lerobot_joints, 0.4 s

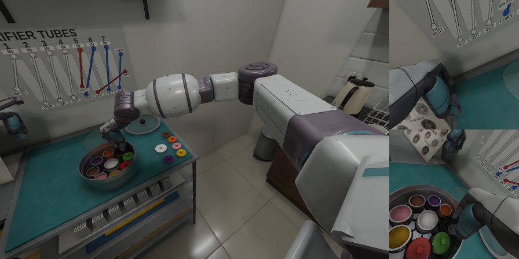R joints 113 44 -98 101 63 -52 44, 795 -105 932, -2 0 -100, 91 40 -2, 9, tips 21 38 153, 23 78 154, 9 56 78. L joints 127 23 -120 55 88 -45 44, 1034 187 997, 0 -1 -100, -100 -7 0, 15, tips 24 -33 133, 26 -83 135, 8 -54 93. Torso joints 451. Base. Camera 197 -55 1419, 60 -50 -62, -64 -77 0
{"right_j1.pos": 113.5, "right_j2.pos": 44.0, "right_j3.pos": -98.2, "right_j4.pos": 100.8, "right_j5.pos": 62.7, "right_j6.pos": -51.7, "right_j7.pos": 43.6, "right_grip.pos": 7, "right_thumb_x.pos": 20.9, "right_thumb_y.pos": 37.9, "right_thumb_z.pos": 153.0, "right_index_x.pos": 23.4, "right_index_y.pos": 78.5, "right_index_z.pos": 154.3, "right_middle_x.pos": 8.7, "right_middle_y.pos": 55.5, "right_middle_z.pos": 78.3, "left_j1.pos": 126.8, "left_j2.pos": 22.6, "left_j3.pos": -120.1, "left_j4.pos": 55.3, "left_j5.pos": 88.1, "left_j6.pos": -45.1, "left_j7.pos": 44.3, "left_grip.pos": 13, "left_thumb_x.pos": 24.0, "left_thumb_y.pos": -33.1, "left_thumb_z.pos": 133.2, "left_index_x.pos": 25.7, "left_index_y.pos": -83.3, "left_index_z.pos": 135.1, "left_middle_x.pos": 8.4, "left_middle_y.pos": -54.4, "left_middle_z.pos": 93.2, "t1.pos": 450.8, "forward.pos": 0.0, "left.pos": 0.0, "turn_left.pos": 0.0}

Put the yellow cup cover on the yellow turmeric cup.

{"right_j1.pos": 116.2, "right_j2.pos": 50.6, "right_j3.pos": -97.6, "right_j4.pos": 106.8, "right_j5.pos": 65.6, "right_j6.pos": -53.4, "right_j7.pos": 41.4, "right_grip.pos": 6, "right_thumb_x.pos": 21.9, "right_thumb_y.pos": 40.5, "right_thumb_z.pos": 152.5, "right_index_x.pos": 23.8, "right_index_y.pos": 77.8, "right_index_z.pos": 153.9, "right_middle_x.pos": 8.7, "right_middle_y.pos": 54.4, "right_middle_z.pos": 92.0, "left_j1.pos": 126.5, "left_j2.pos": 22.5, "left_j3.pos": -120.2, "left_j4.pos": 55.2, "left_j5.pos": 88.0, "left_j6.pos": -45.1, "left_j7.pos": 44.4, "left_grip.pos": 13, "left_thumb_x.pos": 23.9, "left_thumb_y.pos": -33.4, "left_thumb_z.pos": 133.2, "left_index_x.pos": 25.7, "left_index_y.pos": -83.3, "left_index_z.pos": 135.1, "left_middle_x.pos": 8.4, "left_middle_y.pos": -54.5, "left_middle_z.pos": 92.8, "t1.pos": 452.5, "forward.pos": 0.1, "left.pos": 0.1, "turn_left.pos": 0.0}
